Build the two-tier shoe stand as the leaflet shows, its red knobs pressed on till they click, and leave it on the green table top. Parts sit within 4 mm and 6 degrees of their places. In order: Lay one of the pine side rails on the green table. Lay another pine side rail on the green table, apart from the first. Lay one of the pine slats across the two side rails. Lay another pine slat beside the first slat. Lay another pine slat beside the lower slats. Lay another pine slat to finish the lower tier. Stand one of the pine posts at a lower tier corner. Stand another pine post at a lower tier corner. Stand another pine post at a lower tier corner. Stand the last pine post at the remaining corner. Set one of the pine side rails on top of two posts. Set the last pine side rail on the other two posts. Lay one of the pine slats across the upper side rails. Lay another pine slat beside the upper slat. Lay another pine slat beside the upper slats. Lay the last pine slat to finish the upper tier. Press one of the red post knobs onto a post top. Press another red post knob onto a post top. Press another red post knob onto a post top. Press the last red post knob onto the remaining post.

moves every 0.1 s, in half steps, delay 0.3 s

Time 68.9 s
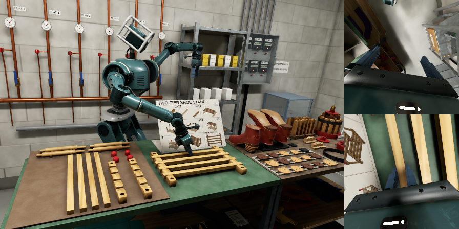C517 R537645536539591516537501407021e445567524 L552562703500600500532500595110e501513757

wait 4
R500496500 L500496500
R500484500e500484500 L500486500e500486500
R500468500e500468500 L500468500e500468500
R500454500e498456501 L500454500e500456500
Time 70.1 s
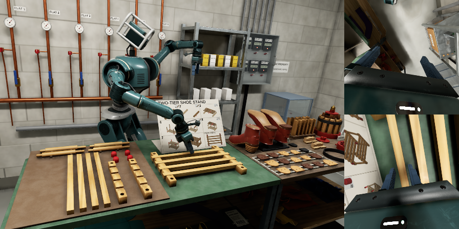C517 R537639535539591516537501407034e445562524 L552556703500600500532500595110e500508757

L500496500
R500502500
hold
hold
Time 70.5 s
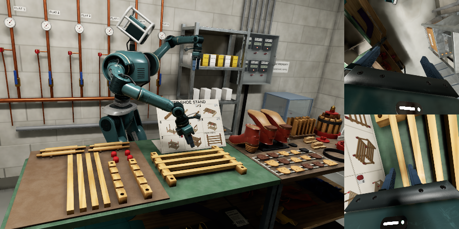C517 R537631535539591516537501407034e445554524 L552548703500600500532500595110e501500757

hold
B502502499
B505506497
B510512493
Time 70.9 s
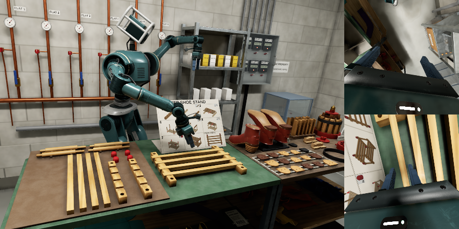C517 R537631536539591516537501407034e446554524 L552548703500600500532500595110e501500757

B515517490
B520522488
B523526486
B526530483
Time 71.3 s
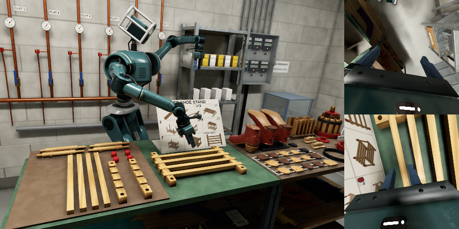C517 R538631536539591516536501407034e447554526 L556548704500600500534500594110e504500758

B529533481
B532535480
B533537479
B533537479
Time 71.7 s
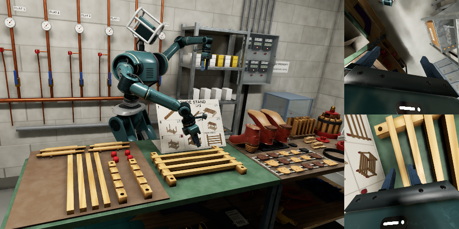C517 R546631539540591514532501405034e454554532 L571548705500600500538500593110e520500762

B533537479
B533536480
B531535480
B529533481
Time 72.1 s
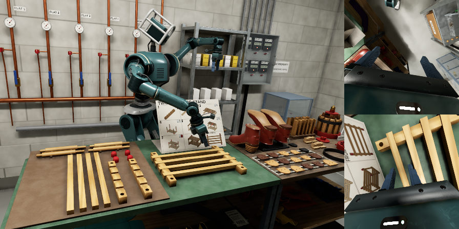C517 R557631542540591511526501403034e464554540 L592548707500600500543500590110e545500766

B526530483
B523526486
B519521488
B515517490
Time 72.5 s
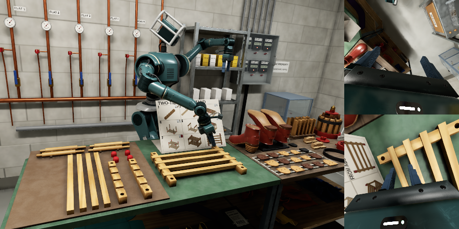C517 R568631544541591509520501402034e475554548 L612548706500600500548500587110e568500768

B510512493
B505506497
hold
hold
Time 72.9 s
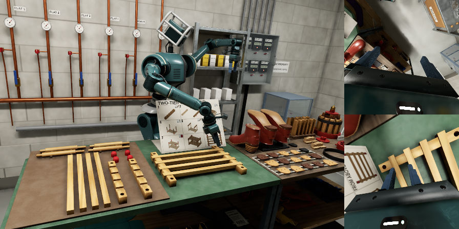C517 R574631545541591508517501401034e482554552 L624548706500600500551500586110e583500769

hold
hold
hold
hold
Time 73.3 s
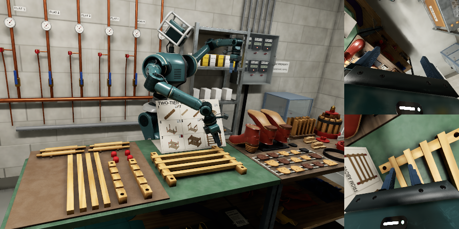C517 R574631545541591508517501401034e483554553 L624548706500600500552500586110e586500769

hold
R483494499500510500500
R463490497499522498500
R446484495501532497500
R437484494501536497500
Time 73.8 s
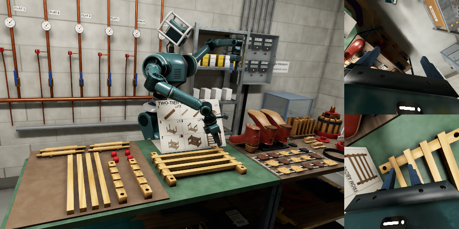C517 R574631545541591508517501401034e483554553 L624548706500600500552500586110e586500769

R434482492499538498500
R435482494499538498500
R435482494499540498500
R432482493501540497500
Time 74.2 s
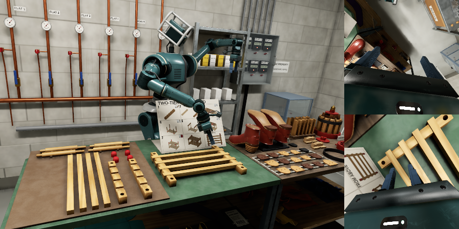C517 R565628544543590499497501400034e472551553 L624548706500600500552500586110e586500769

R432482493501540497500
R432482493499538498500
R433482495499538498500
R432482493499538498500
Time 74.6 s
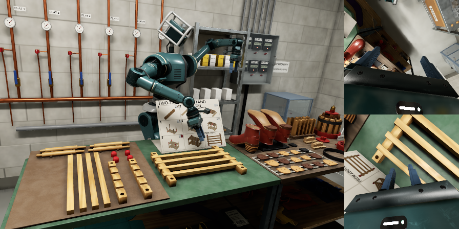C517 R551624543543589486469500405034e457548555 L624548706500600500552500586110e586500769

R432482493499540498500
R432482493500540500500
R431482495498538501500
R431482495497538499500
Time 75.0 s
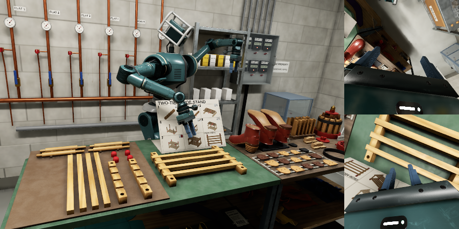C517 R537620541539588474444501417034e445546559 L624548706500600500552500586110e586500769

R430482494497540499500
R430482494500540500500
R431484495500538500500e458498533
R431484495497538499500e456500533
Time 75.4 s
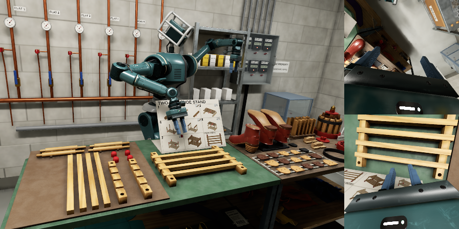C517 R522616540531588463423500436034e434544565 L624548706500600500552500586110e586500769

R429482496497538499500
R431480495498538501500
R429484496498538501500
R429482496498540501500
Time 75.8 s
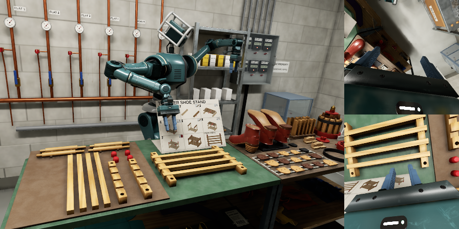C517 R508613539520587455408500460034e425543572 L624548706500600500552500586110e586500769

R427482495498540501500
R429482496498538501500
R430486498498538501500e472502537
R430490498498538501500e476504535
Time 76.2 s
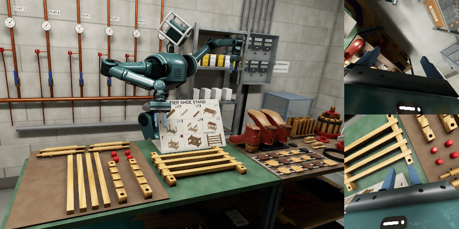C517 R493608538507586449401500487034e418542580 L624548706500600500552500586110e586500769

R430494498498540501500e482500529
R430498498498540501500e485496526
R430506498499538503500e487500523
R428512499499538503500
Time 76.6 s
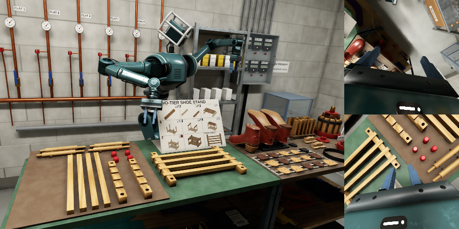C517 R478605537492585448401500515034e412542588 L624548706500600500552500586110e586500769

R429520500499538503500
R429528500496540501500
R429540500498540501500
R430546500499538503500
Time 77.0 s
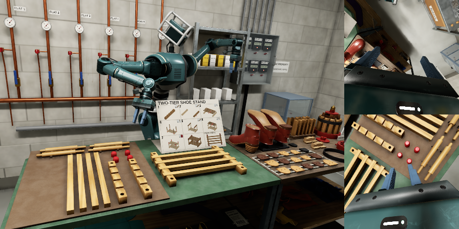C517 R463606537477584451409500542034e409541593 L624548706500600500552500586110e586499769

R430552500499538503500e500512500
R431554502499538503500e498516501
R431554502499538503500
R434554503499538503500
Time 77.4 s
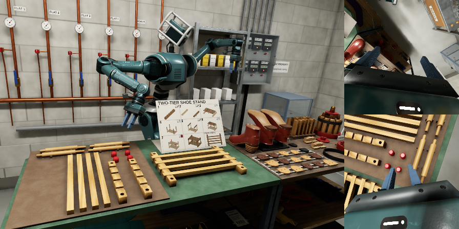C517 R448614537463583459425500566034e408541595 L624548706500600500552500586110e586499769

R440550503501534502500
R448542502500530500500
R462530500498522501500
R475522500498514501500
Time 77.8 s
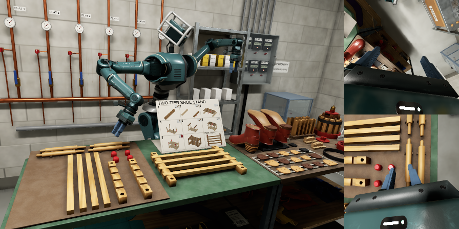C517 R434625538452582469446500584034e408544595 L624548706500600500552500586110e586500769

R485512501500508500500
hold
R498502501
hold
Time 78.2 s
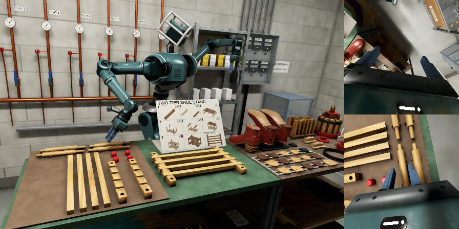C517 R426632538447582477460500592034e409545593 L624548706500600500552500586110e586500769

hold
hold
R500518500
R502536499e510514484
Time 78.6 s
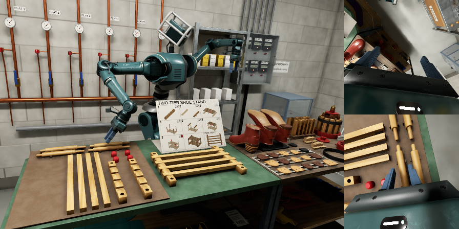C517 R424633538447582478462500593034e409546593 L624548706500600500552500586110e586500769

R502544499
R502542499e521506468
R502538499e522496465
R502530499e521492468
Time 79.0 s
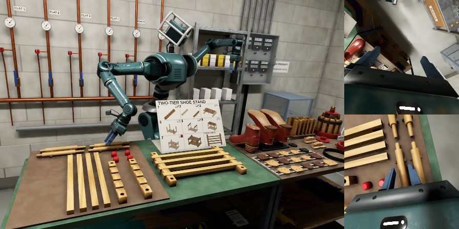C517 R424638538447582478462500593034e410547591 L624548706500600500552500586110e586500769

R500516500e511496484
R500504500e504500494
R500500500500500500500e500500500
R500500500501500502466e500502500
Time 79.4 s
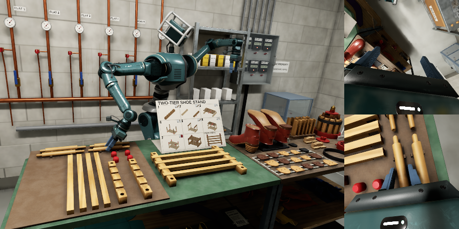C517 R424645538447582478462500593034e414547585 L624548706500600500552500586110e586500769

hold
R500500500500500500500
hold
hold
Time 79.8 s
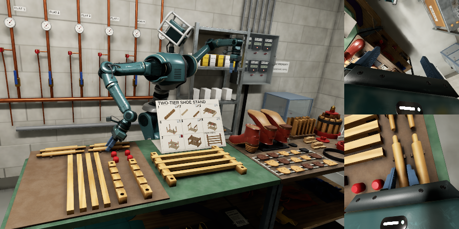C517 R424645538446581478462499593025e415547584 L624548706500600500552500586110e586500769

hold
R501470502
R506440500501500497500
R534426495503502491500
R566434489506506485500
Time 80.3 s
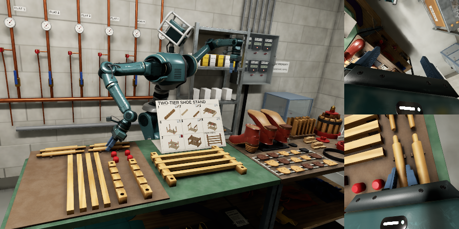C517 R424645538446581478462500593024e415547584 L624548706500600500552500586110e586499769

R594452484510508478500e511514484
R609470481510510473500e523522467
R615478479510510472500e529518459
R613478479510510472500e534510455
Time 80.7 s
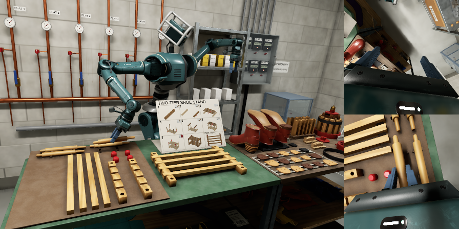C517 R434631536452586482465500594024e412544589 L624548706500600500552500586110e586499769

R614478481510510472500e539510453
R616478481508510472500e540506455
R616478481507510470500e542502456
R615478479507510470500e545500458
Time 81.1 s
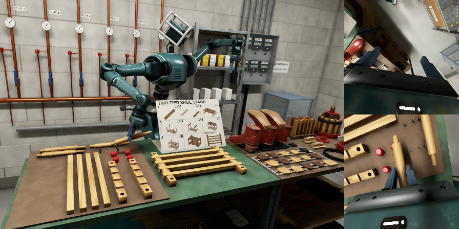C517 R457626532470595492472499596024e417548581 L624548706500600500552500586110e586500769

R615478479505510471500
R615476479505510471500
R615476479504510469500
R615478479504510469500
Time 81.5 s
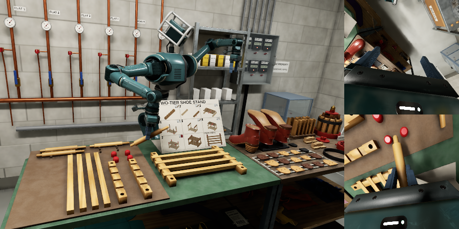C517 R482621528490599499479499598024e426548572 L624548706500600500552500586110e586499769

R617480478504510469500
R617482478503510470500
R617484478503510470500
R617488478503510470500
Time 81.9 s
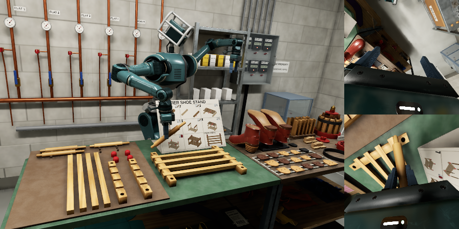C517 R506617524511599502486499599024e437546563 L624548706500600500552500586110e586500769

R617490478503510470500
R616492476501510470500e567492480
R616494476500510468500e568494484
R616496476498510469500
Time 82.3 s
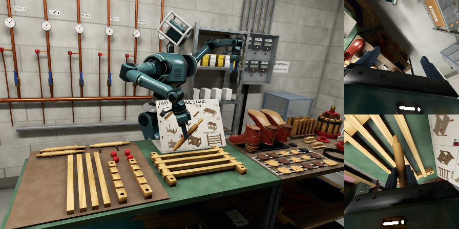C517 R531614519532595503493499600024e450543557 L624548706500600500552500586110e586500769

R616496474498512469500
R616494474498512469500
R614494475498510469500
R614494475498510469500
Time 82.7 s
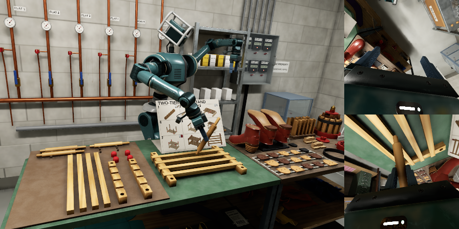C517 R555613514552585500500500600024e464543553 L624548706500600500552500586110e586500769

R614494475496510470500
R610496476494510470500
R594506479496510476500
R572520482498508480500
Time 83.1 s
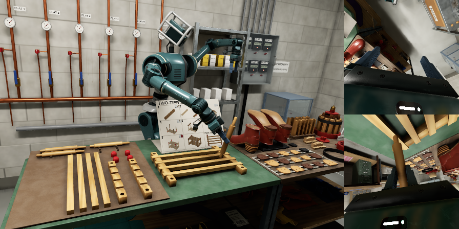C517 R579612509569572495508499600024e480548552 L624548706500600500552500586110e586500769

R540530489
R515534493498502494500
R503522497
R500514500
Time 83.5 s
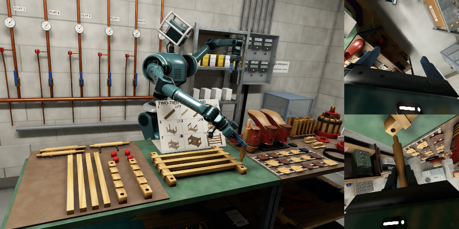C517 R598614505580559489514499599024e497557556 L624548706500600500552500586110e586500769

hold
hold
hold
R500502500
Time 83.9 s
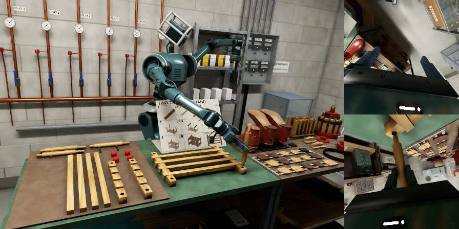C517 R599618505581558488514500599024e501562558 L624548706500600500552500586110e586500769

R500506500
R500510500
R499510498
R499510498
R500510500
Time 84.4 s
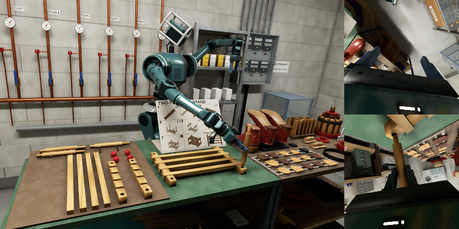C517 R599619505580558489514500599024e501563558 L624548706500600500552500586110e586500769

R500512500
R500512500
R501510502
R500510500
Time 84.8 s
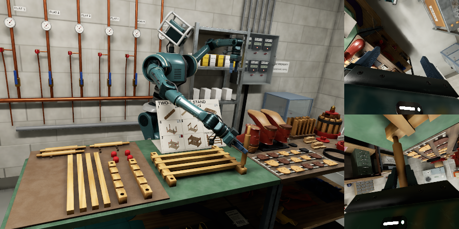C517 R599621505581558489514500599024e502564559 L624548706500600500552500586110e586500769

R500510500
R500510500
R500510500
R500512500
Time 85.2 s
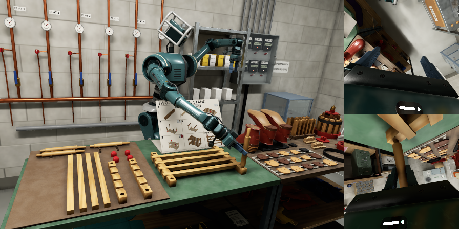C517 R598624505581558488514500599024e503566560 L624548706500600500552500586110e586500769

R500510500
hold
hold
R500500500500500500513
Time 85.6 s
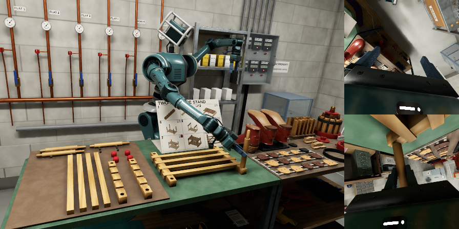C517 R599626505581558489514500599024e505567561 L624548706500600500552500586110e586500769

hold
hold
hold
R496496499
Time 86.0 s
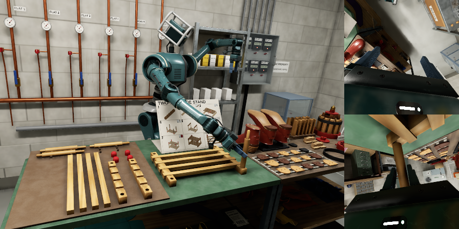C517 R599626505581558489514500599034e505568561 L624548706500600500552500586110e586500769

R475482502
R449466506499500503500
R418460514500498506500
R401468524503494514500
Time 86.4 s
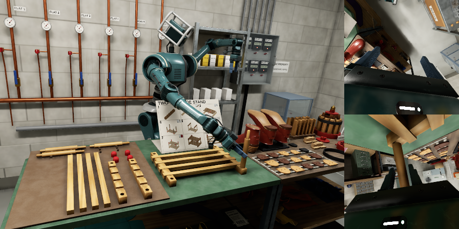C517 R598625505581558489514500599037e504568561 L624548706500600500552500586110e586500769

R390490530505492522500
R387508535505490528500
R385516536504488532500
R385516534502488533500
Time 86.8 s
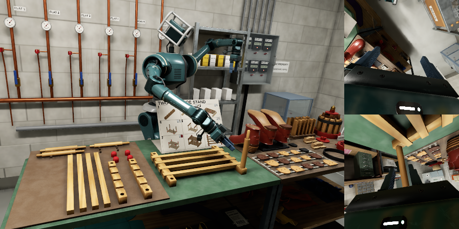C517 R581618508577563490512500599037e484557553 L624548706500600500552500586110e586500769

R385516534502488533500
R383516535502488533500
R382516533501488534500
R382516533501488534500
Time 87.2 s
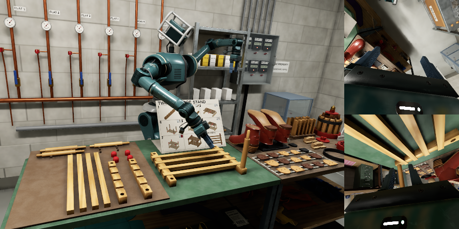C517 R557621515562579497505500600037e466548553 L624548706500600500552500586110e586500769

R382514533501488534500
R382514531499488534500
R382514531499488534500
R384514530498488532500
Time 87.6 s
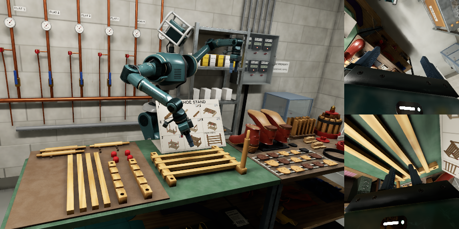C517 R533624522542591501497500600037e452546557 L624548706500600500552500586110e586500769

R382512531496488533500
R382512531496488533500e446504539
R384510530496490533500e446508541
R384510530496490533500e450504540
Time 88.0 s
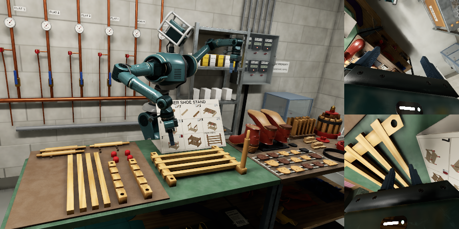C517 R508627529520598502489500599037e439545563 L624548706500600500552500586110e586500769

R384510530496488533500e452498541
R384512530494488532500e454496545
R383510528494490532500
R383510528494490532500
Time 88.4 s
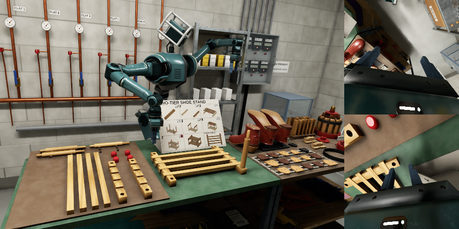C517 R484629535497600500481500598037e427546571 L624548706500600500552500586110e586500769

R383508528492490532500
R385508530491490530500e465484547
R385508530491490530500e466482549
R387506527491490530500e474476542
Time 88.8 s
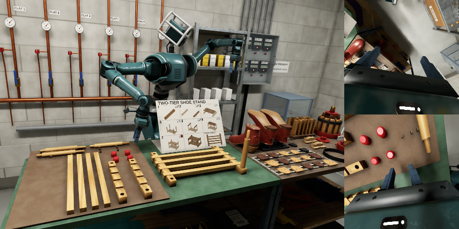C517 R459631541475597494474499596037e418544580 L624548706500600500552500586110e586499769

R397506526490490528500e480476536
R412506521491492524500
R435504515493494517500
R455502511496496512500
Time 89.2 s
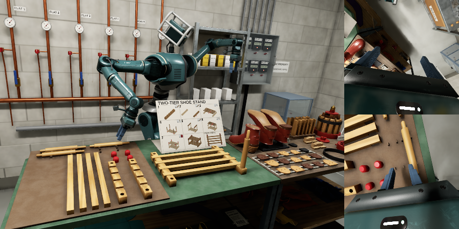C517 R435632547456588485467500594037e411540590 L624548706500600500552500586110e586500769

R477500506
R489500504
hold
hold
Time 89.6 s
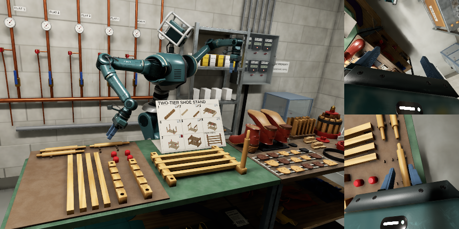C517 R423633550447582479462500593037e409536595 L624548706500600500552500586110e586500769

hold
R499518498
R499536498
R500546500
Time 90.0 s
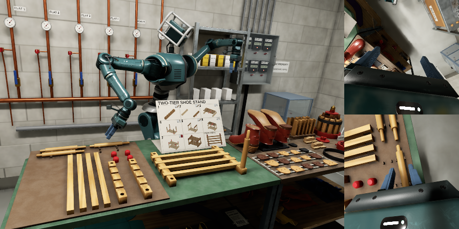C517 R422632550447582479463500593037e408536595 L624548706500600500552500586110e586500769

R502546499
R500538500
R500528500
R500516500
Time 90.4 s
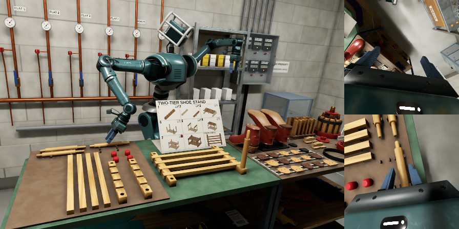C517 R422640550447582479463500593037e410538592 L624548706500600500552500586110e586500769

hold
R500500500501500502500
R500500500501500502463
R500500500
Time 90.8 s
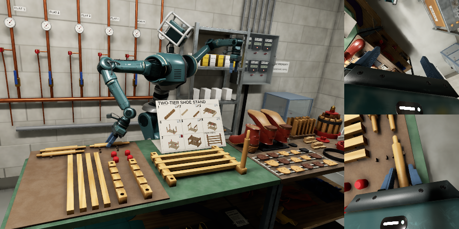C517 R422645550447582479462500593037e413541587 L624548706500600500552500586110e586500769

hold
hold
hold
hold
